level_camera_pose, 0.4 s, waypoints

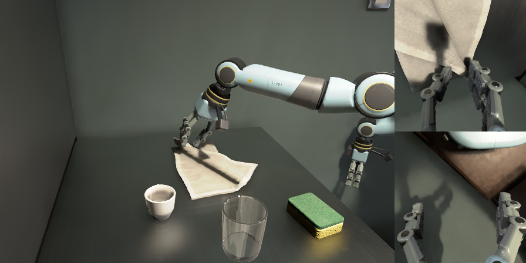R 648 664 1043, 0 100 0, -53 0 -85, 104. L -15 369 765, -45 89 13, -87 -40 -28, 29. Camera 1322, 1 40 91, 100 -2 0
R662666511500600500447500415104 L496592441455589513413460472029

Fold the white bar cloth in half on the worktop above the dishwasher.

L504581438466594510413473460040
